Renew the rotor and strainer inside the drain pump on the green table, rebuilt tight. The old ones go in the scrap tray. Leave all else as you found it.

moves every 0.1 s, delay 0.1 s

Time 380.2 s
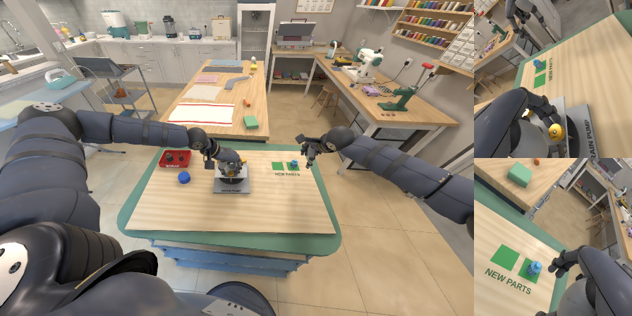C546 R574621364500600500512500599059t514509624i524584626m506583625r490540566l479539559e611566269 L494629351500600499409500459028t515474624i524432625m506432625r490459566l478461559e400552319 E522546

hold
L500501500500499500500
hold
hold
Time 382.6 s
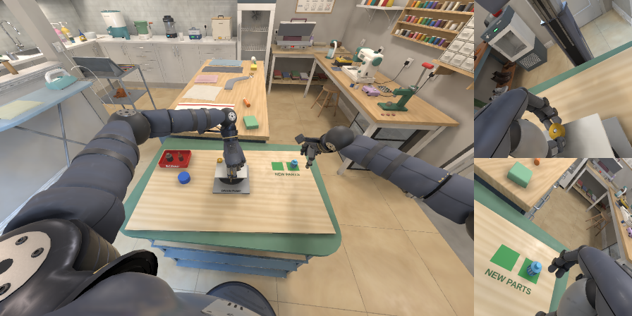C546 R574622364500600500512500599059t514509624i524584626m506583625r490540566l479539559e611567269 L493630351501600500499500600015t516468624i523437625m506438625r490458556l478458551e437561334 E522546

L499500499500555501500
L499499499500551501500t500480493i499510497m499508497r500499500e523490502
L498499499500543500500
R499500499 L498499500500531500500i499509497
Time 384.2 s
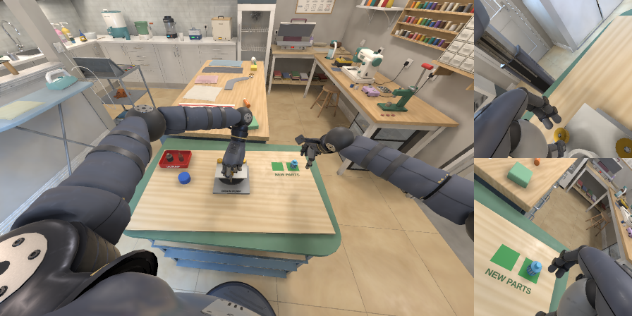C546 R574622364500600500512500599059t514509624i524584626m506583625r490540566l479539559e611567269 L493626351500600500515500599025t514473624i524433625m505433625r490458556l478458551e438559335 E522546

L501500500500448499500m501498500l501503504e459502491
L501503501500448499500r500501506l501502505
L500505500500448499500l500500503e457500486
L499503500500448499500r500501505l500500503e456497483
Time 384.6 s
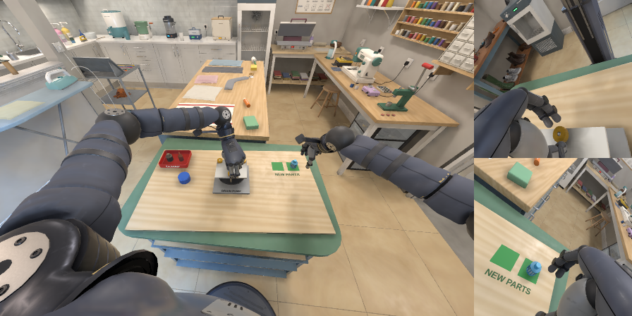C546 R574622363500600500512500599059t514509624i524584626m506583625r490540566l479539559e611567269 L494628351499600500440500580028t515475624i524432625m506431625r490460563l478461557e420559330 E522546

L499500501500448499500r500500502
L500500501501449499500r500500502l501501502
L500500500501453499500l501500502e470486483
L500500499500461499500
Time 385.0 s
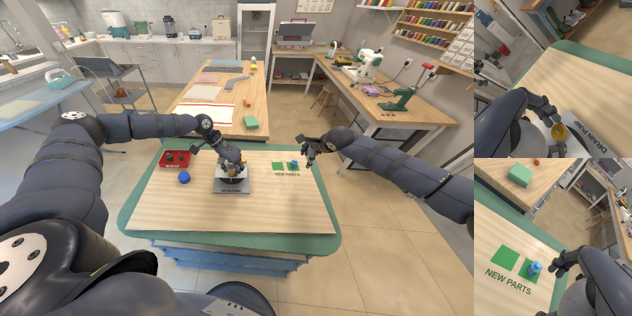C546 R574622363500600500512500599059t514509624i524584626m506583625r490540566l479539559e611567269 L493628351499600500403499525028t515475624i524432625m506431625r490460565l479461559e407558324 E522546

L501501499500468499500
L501503500500471500500e493487495
L500503500500471500500e494491496
L500503499500472500500e493507496
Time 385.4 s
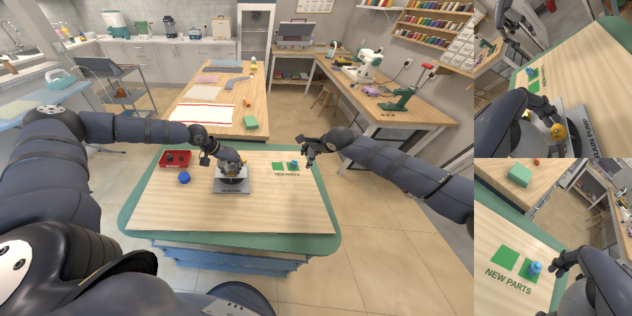C546 R574622363500600500512500599059t514509624i524584626m506583625r490540566l479539559e611567269 L493629351500600500404500471028t515475624i524432625m506431625r490460566l479461560e401551320 E522546

L500502499500477500500
L500500500500487499500
R500500500
hold
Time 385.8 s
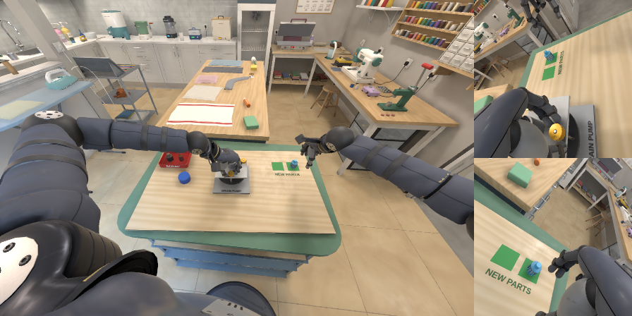C546 R574622363500600500512500599059t514509624i524584626m506583625r490540566l479539559e611567269 L494630351501600500413500452028t515475624i524432625m506431625r490460566l479461560e399555319 E522546

hold
L500501500500502501500t500496500i500504500m500505500
hold
L500500500500502500500t500496500i500504500m500505500
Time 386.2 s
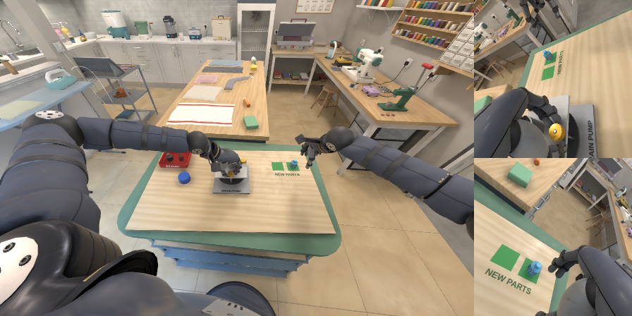C546 R574622363500600500512500599059t514509624i524584626m506583625r490540566l479539559e611567269 L494630351500600500412500453022t515472624i524435625m506435625r490460566l479461560e400554319 E522546

L500500500500503500500t500496500i500504500m500503500
L500500500500503500500t500497499i499501499m500502499
L500500500500505500500t501487496i499505498m500506497r500500498l500500498
L499500500500514500500t502479493i498509497m499510496r500500497
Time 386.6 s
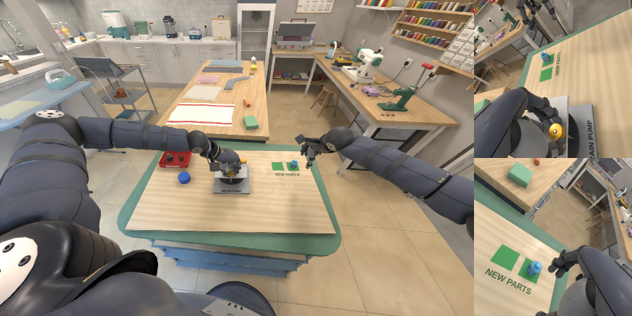C546 R574622363500600500512500599059t514509624i524584626m506583625r490540566l479539559e611567269 L493630351500600500409500458017t515469624i524437625m506437625r490460566l479461559e400554319 E522546

L499500500500523500500t502477492i498511497m499511496l501500497
L500500501500528500500i498512496r500500497
L500500501500532500500m500511495r500500497l501499497
L500500500500534500500t500479492i499513496
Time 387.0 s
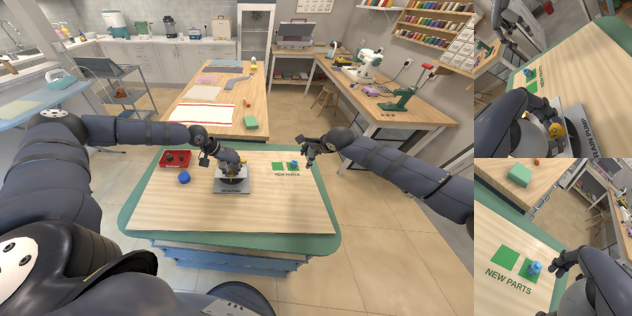C546 R574622364500600500512500599059t514509624i524584626m506583625r490540566l479539559e611567269 L493630351499600500400499491015t517467624i523437625m506438625r490460562l479461557e401554320 E522546

L500500500500537500500r500500497l500500498
L500500500500544500500l500500498
R499500500 L500500500500551500500r500499497l500500498
L500500500500554500500e541506519
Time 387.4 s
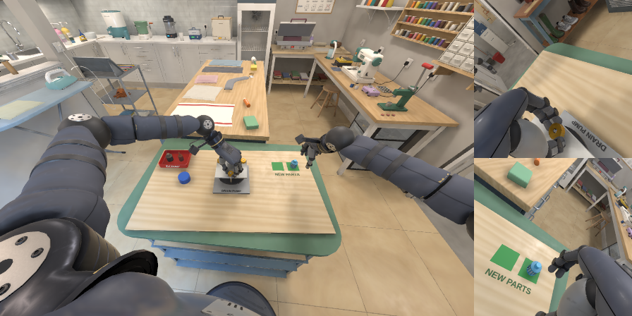C546 R574622364500600500512500599059t514509624i524584626m506583625r490540566l479539559e611567269 L493630351500600500419500558015t516468624i524438625m506438625r490460559l479460553e413561327 E522546

R500500500 L500500500500555500500i498511497r500499498l500499498
L500500500500555500500e548500516
L500500499500555500500
L500500499501555501500t500481493i498510496m500510496r499499499l500499499
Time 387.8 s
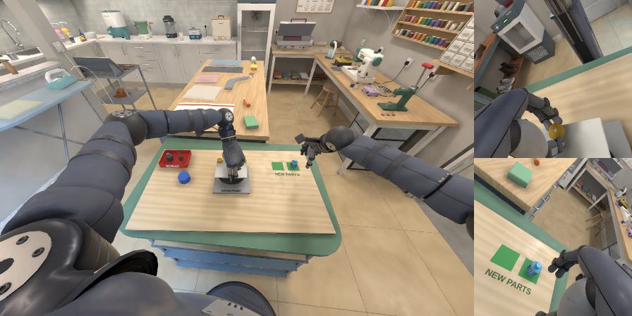C546 R574622364500600500512500599059t514509624i524584626m506583625r490540566l479539559e611567269 L494630351501600500478501598015t516468624i524438625m506438625r490459557l478459552e428562332 E522546

L500500499501555501500t499482494i498509497m500509497e538494506
R500500499 L500500500500555501500t495484494i498508497m500506498r500499499
L499500500500552501500t495485495i498507498m500504498r500498499
R500500500 L499500500500543501500t495487496e515492501
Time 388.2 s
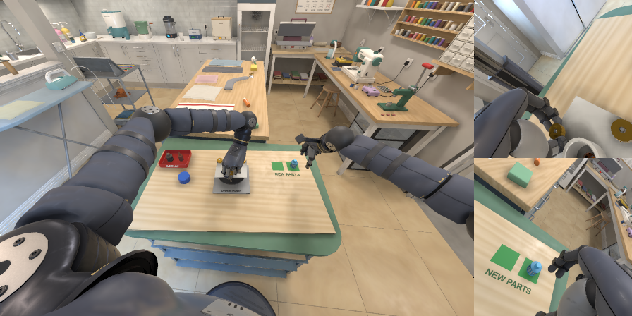C546 R574622363500600500512500599059t514509624i524584626m506583625r490540566l479539559e611567269 L494630351500600500564500577015t518468624i524437625m506439625r490458556l478458551e446560335 E522546

L499500500500531500500t495486495i499509497m500506497
L499500500500516500500t495482494i499510497m500507497
Lt495480493i499511497m500508497
Lt495478491i498511496m500509496
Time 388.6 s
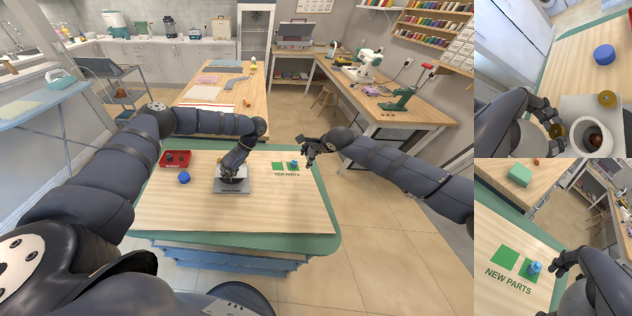C546 R574622364500600500512500599059t514509624i524584626m506583625r490540566l479539559e611567269 L494630351500600500583500556015t518468624i524438625m505439624r490457556l478458551e449558336 E522546

R499500500 Lt495479492
Lt496487496i499507498m501505498
L499500500500501500500t499498500i500501500m500501500
L499500500500502500500t500501500i500499500m500499500
L499500500500503500500t500502500i500497500m500497500
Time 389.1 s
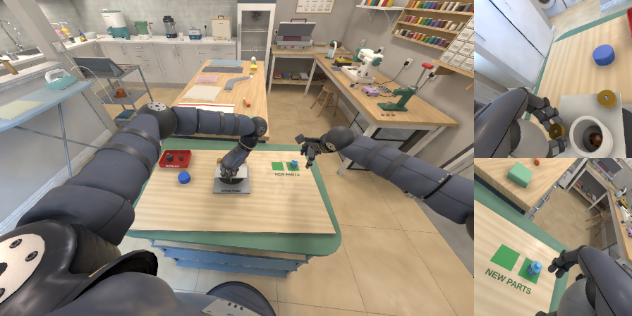C546 R574622364500600500512500599059t514509624i524584626m506583625r490540566l479539559e611567269 L494630351500600500584500555017t519469624i524437625m505439625r490457556l478458551e449558336 E522546

L499496500t499503500i500496500m500496500
L500487500t499504500i500496500m500496500e498489500
Re500500500 L501480501500496500500e501482500
R501499499 L503480502500485500500t499502500m500498500r500501502l500501501e502484500
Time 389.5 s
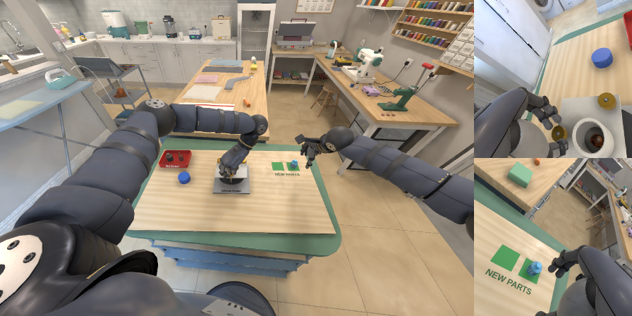C546 R574622363500600500512500599059t514509624i524584626m506583625r490540566l479539559e611567269 L494625351500600500583500555025t518473624i524432625m505434625r490457556l478458551e449554336 E522546

L504485504500473500500t498501500i500499500m501498500r500504504l501503503e500494500
L505489507500462500500t498501500r500501505l501502505e494501499
L505491509500455500500t498501500r500501503e490504499
L505493509500452500500m501499500r500499505l500500502e486503499
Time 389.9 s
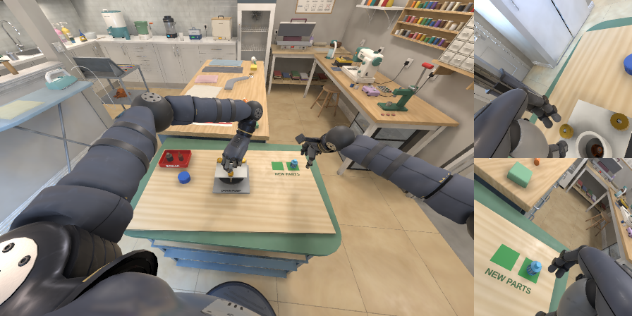C546 R574622363500600500512500599059t514509624i524584626m506583625r490540566l479539559e611566269 L496619354500600500543500590028t516474624i524432625m506432625r490459560l479461555e447552336 E522546

L506496507500452499500l500499503e481504499
L506497507500452499500e474506498
L505497508500452500500r500500502l500500503
L505497508500452500500
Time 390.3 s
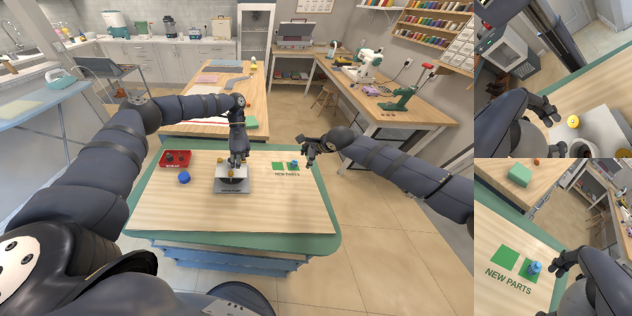C546 R574622363500600500512500599059t514509624i524584626m506583625r490540566l479539559e611566269 L499618358499600500472500596028t516475624i524432625m506431625r490459564l478460558e437554335 E522546

L506499508500452499500r500501501e464499493
L506500508501453499500r500501501e464496490
L505499507501453500500l501500501e464494488
L505500507500452500500e468491488
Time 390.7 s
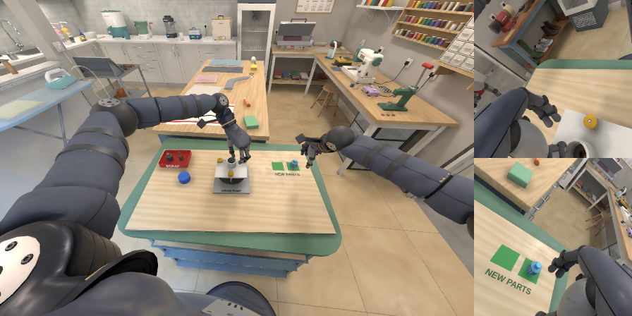C546 R574622363500600500512500599059t514509624i524584626m506583625r490540566l479539559e611566269 L501617361499600500420500560028t516475624i524432625m507431625r490460566l478461559e426554332 E522546

L506500507500453499500e474487489
R500500500 L506501507501457499500
L506501506501460500500
L505501505501465500500
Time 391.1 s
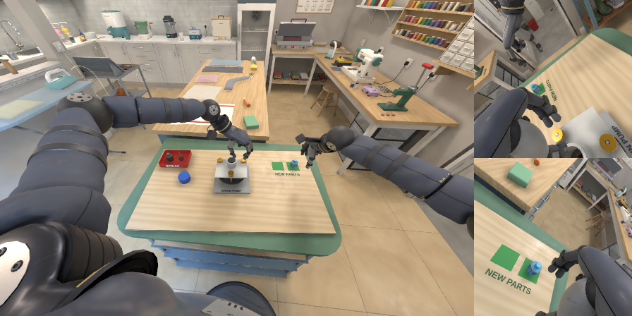C546 R574622363500600500512500599059t514509624i524584626m506583625r490540566l479539559e611567269 L504618365499600500401499489028t516475624i524432625m507431625r490460566l479461560e414547327 E522546

L504501504500470499500e503476498
L504501503500472499500e507480500
L504502504500472500500e504494501
L504503504500471501500e502511503
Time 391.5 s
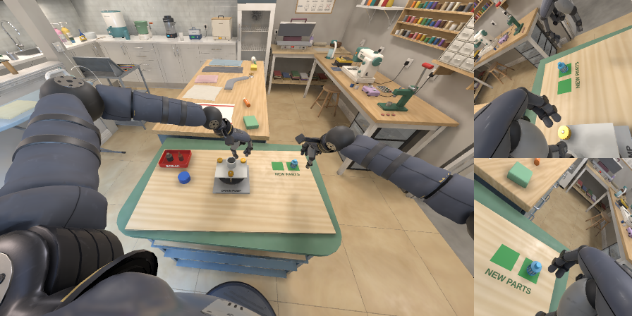C546 R574622364500600500512500599059t514509624i524584626m506583625r490540566l479539559e611567269 L505619367500600500415500448028t516475624i524432625m507431625r490460566l479461560e415540327 E522546

L504503505500470500500e501523504
L504504507500469499500e504526505
L503506506500471500500e509520506
L503506504501477500500
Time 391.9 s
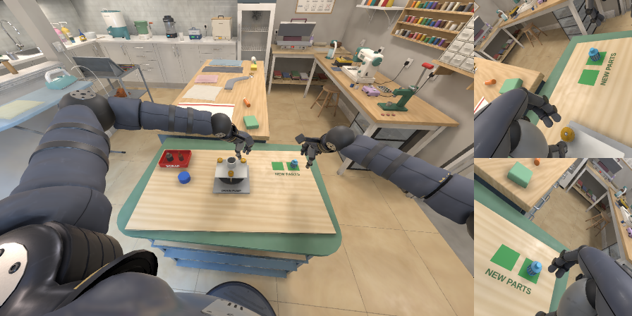C546 R574622363500600500512500599059t514509624i524584626m506583625r490540566l479539559e611566269 L507620369500600500446500416028t516475624i524432625m507431625r490460566l479461560e418549329 E522546

L502503502501488500500
hold
hold
hold
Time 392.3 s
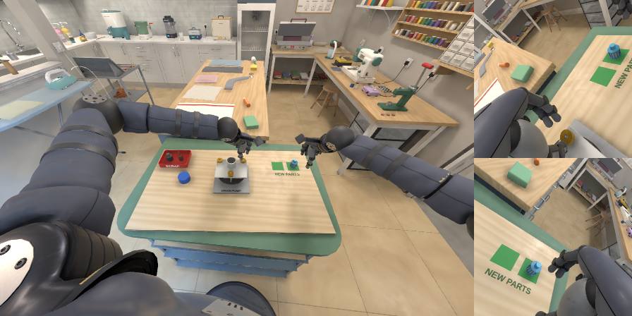C546 R574622364500600500512500599059t514509624i524584626m506583625r490540566l479539559e611567269 L507621370500600500455500411028t516475624i524432625m507431625r490460566l479461560e420551330 E522546

hold
L500511499
L500520498
L500520499
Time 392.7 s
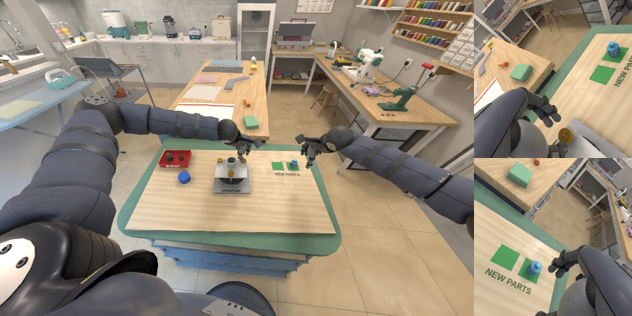C546 R574622364500600500512500599059t514509624i524584626m506583625r490540566l479539559e611567269 L507626369500600500455500411028t516475624i524432625m507431625r490460566l479461560e420553330 E522546

L500515500
L499508500
hold
hold
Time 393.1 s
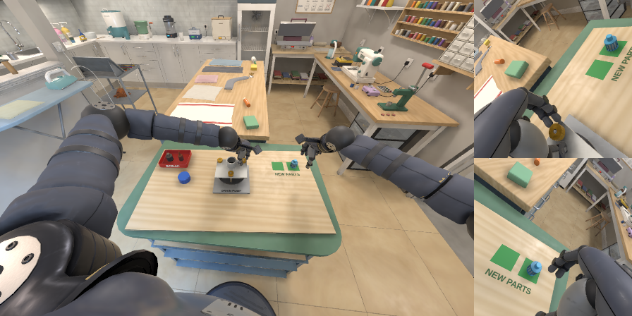C546 R574622363500600500512500599059t514509624i524584626m506583625r490540566l479539559e611567269 L507630369500600500455500411028t516475624i524432625m507431625r490460566l479461560e421555330 E522546

hold
Lt499495500i499504500m500504500
L500500499500502500500
L500499499500503500500i500504500m500504500
L500499500500503500500t500496500i500504500m500504500
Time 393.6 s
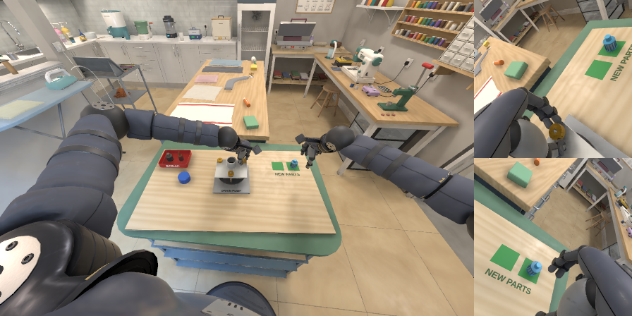C546 R574622363500600500512500599059t514509624i524584626m506583625r490540566l479539559e611567269 L507630369500600500453500412021t515470624i524435625m506435625r490460566l479461560e420555330 E522546

Lt501495498i500502499m500502499l500500499
L500500500500504500500t502485495i499506498m499506497r500500497l500500497
Re500500500 L500500499500514500500t502477491i498510496m499509495e495494498
L500499500500524500500i498511497m499509496r500500497
